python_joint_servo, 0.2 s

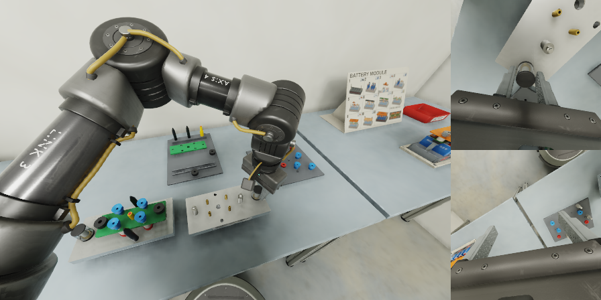R joints 3 147 12 108 -80 58 118, 341 -457 1212, 0 0 -100, 0 100 0, 110. L joints 115 -13 -99 99 -71 22 155, 388 -92 944, 0 0 -100, 75 66 0, 35. Torso joints 651. Base. Head 1 43. Camera 133 2 1352, 73 1 -68, 2 -100 0
right.servo_j([0.052, 2.559, 0.215, 1.879, -1.394, 1.008, 2.065])
right.gripper.move(0.110)
left.servo_j([2.006, -0.234, -1.735, 1.727, -1.236, 0.377, 2.707])
left.gripper.move(0.035)
torso.move(0.651)
base.move(0.000, 0.000, 0.000)
head.move(0.020, 0.751)

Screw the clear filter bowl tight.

right.servo_j([0.051, 2.560, 0.216, 1.879, -1.394, 1.008, 2.066])
left.servo_j([2.007, -0.234, -1.732, 1.729, -1.237, 0.378, 2.708])
left.gripper.move(0.000)
head.move(0.017, 0.750)
